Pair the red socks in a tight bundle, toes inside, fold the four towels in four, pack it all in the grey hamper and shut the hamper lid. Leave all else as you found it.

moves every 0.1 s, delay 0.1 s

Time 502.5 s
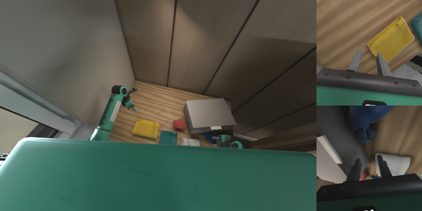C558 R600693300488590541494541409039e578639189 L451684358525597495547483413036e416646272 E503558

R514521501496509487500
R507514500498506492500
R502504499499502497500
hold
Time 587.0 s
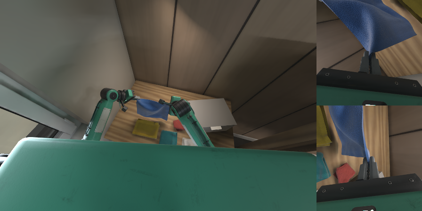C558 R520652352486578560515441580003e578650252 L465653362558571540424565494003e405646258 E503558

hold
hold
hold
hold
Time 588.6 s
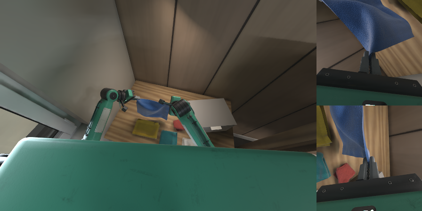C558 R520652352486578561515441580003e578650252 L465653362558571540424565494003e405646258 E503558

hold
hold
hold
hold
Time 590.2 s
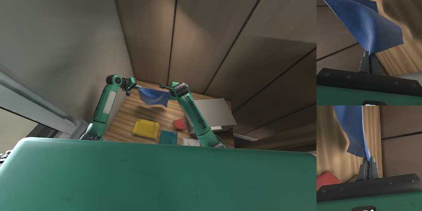C558 R521651379486580559514443581003e574645274 L465655390558572538426566487003e412641282 E503558

R508502534498501498500 L507502534499500501500
R507502532498502498500 L507502532498499501500
R506503526498502498500 L506502527
R505504519497501498500 L504503520498500501500
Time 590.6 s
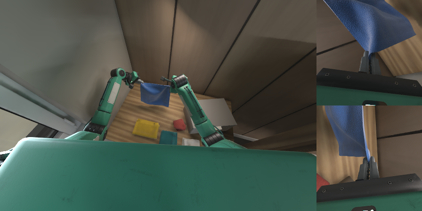C558 R523653394489582557515445582003e571640285 L468656404558574536426565485003e417635295 E503558

R503506508496501498500e492494511 L501505508497500501500
R500508496495501499500 L500507497496499501500
R497511484495501499500 L498512484496499501500
R496513475494501499500 L496513476495500501500
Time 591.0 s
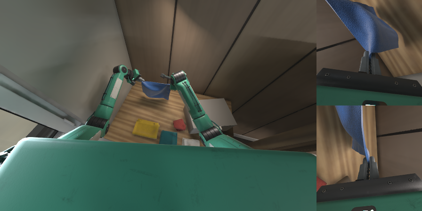C558 R524656398492585552515449585003e568637289 L469659408557576532425564481003e419632300 E503558

R495513471493501499500 L495514471494500501500e497509486
R495511471491501499500 L495511472493500501500e497508487
R495509471491501500500 L495510471492500502500e496507487
R495509470491501500500 L494508470492500502500
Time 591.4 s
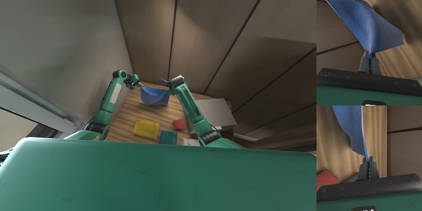C558 R522661388494590544516457589003e568640285 L467665398556579526425561476003e418636294 E503558

R495508469491501500500 L495508469492500502500
R495508469490501500500 L495509469492500501500
R495509470490501500500 L495509470492500501500
R495511470490500499500 L495510470492500502500
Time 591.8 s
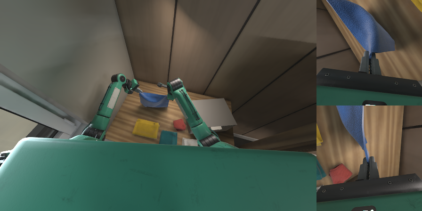C558 R520665376495595532517469594003e566642281 L465669386554582517423557469003e414638287 E503558

R495512471490500499500 L495512471491501502500
R495513472490501500500 L496513472491501502500e498504489
R495514472490501500500 L495515472492500502500
R495515472491500500500 L496516472493500501500
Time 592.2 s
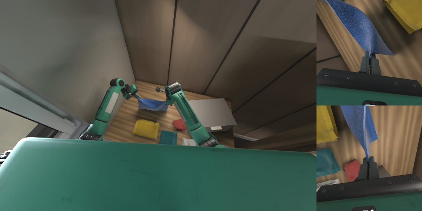C558 R518670364496598519518482597003e565644277 L462674375552585507422551463003e412641281 E503558

R496517473491500500500 L495517473493500501500
R496518474491500500500 L496518475493500501500
R497519477492500500500 L497519477493500502500
R497519478493500500500 L497519479493500502500
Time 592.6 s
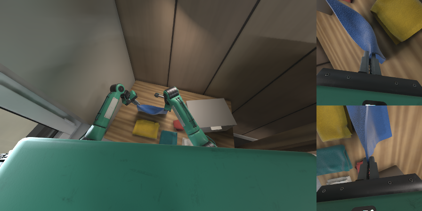C558 R516677354496600506518495598003e563646272 L460681364551586499421546458003e410643275 E503558

R498519480493500501500 L497519481493500501500
R497519482493500501500e494503491 L498519482494500501500e503503494
R498521484493500501500 L498520483494500501500e504503495
R498519486494500501500 L498519486494500501500e504502497
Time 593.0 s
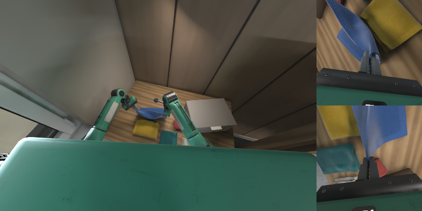C558 R515686346496600496518505598003e562648268 L459689356549587490421540454003e409644271 E503558

R499512491 L499512492
L500504496499500501500
hold
hold
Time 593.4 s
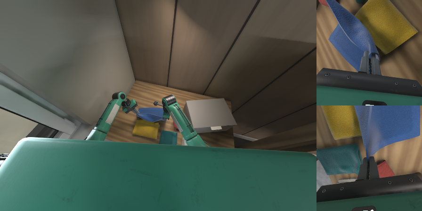C558 R514692342495599491518510598003e561648266 L458695352549586486420537452003e410645270 E503558

hold
hold
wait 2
R502500509497499501500 L500500507501500500500
R504502520494497501500 L499501514502499501500
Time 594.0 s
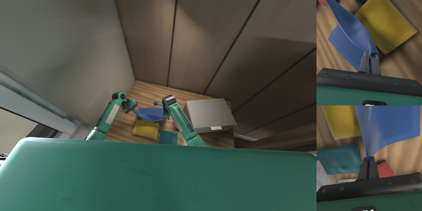C558 R514691343495599490517510598003e561648266 L458695352548586486420537452003e410645270 E503558

R504504526492496501500 L498502518502499501500
R504505525493496501500 L498504518502499501500
R503505523494496501500 L499504517502498500500
R502505520495496501500 L500504515
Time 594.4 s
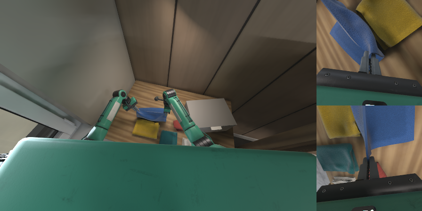C558 R515694353494598480512521597003e559644277 L457697360548587489420537452003e411643274 E503558

R502506519496496501500 L500506515
R501508518497497501500 L500508516500499501500
R501510518497497501500 L501510516499498501500
R501511515497496500500 L501510515
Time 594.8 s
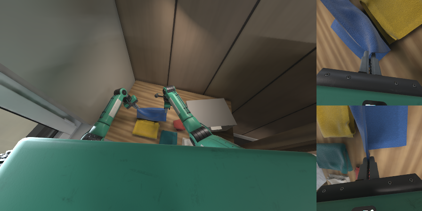C558 R515697361494596473507527596003e556638289 L457700367548587490421538451003e413641281 E503558

R501506509498497500500 L501506509
hold
hold
hold
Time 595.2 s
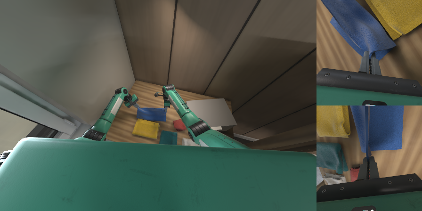C558 R515700364495595471504530595003e554633295 L457703370548587490422537450003e415640284 E503558

R501499499
hold
hold
L501499500
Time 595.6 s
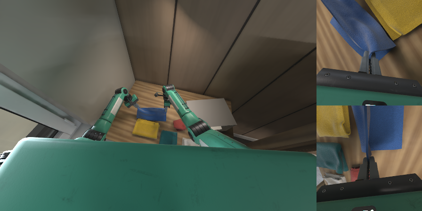C558 R515700365495596471504529596003e553633295 L457703370548587490422537450003e415640285 E503558

L501499500
hold
hold
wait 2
Re499503501 L501498499e502504502
